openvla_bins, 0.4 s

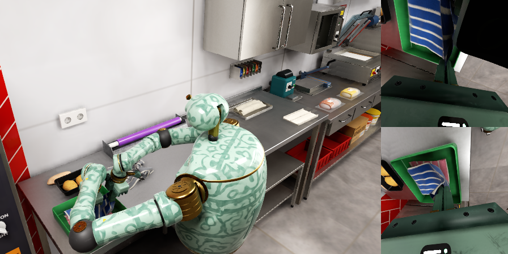R -340 307 1369, -34 79 51, 64 59 -49, 1. L -420 336 1309, -28 77 57, 64 59 -49, 3. Base. Camera 1105, 3 -88 -48

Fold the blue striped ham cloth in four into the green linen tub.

130 136 130 126 129 126 0 129 136 130 126 129 126 13 128 128 128
